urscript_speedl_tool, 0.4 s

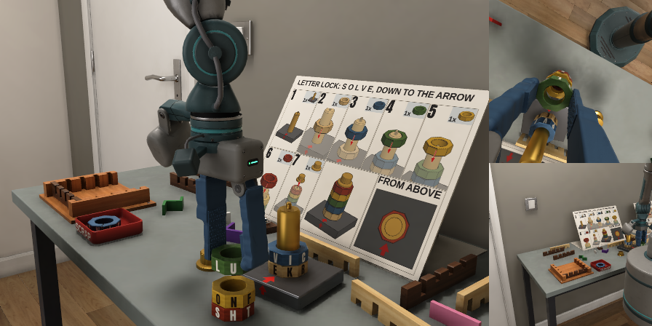R -35 263 608, 0 100 -1, -73 0 68, 53. Base. Camera 340, 0 24 97, 100 0 0

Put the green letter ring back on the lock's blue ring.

speedl(in_tool([0.000, -0.001, -0.011, 0.00, 0.00, 0.00]), a=5)
rq_move(130)
set_base([0.000, 0.000, 0.000])
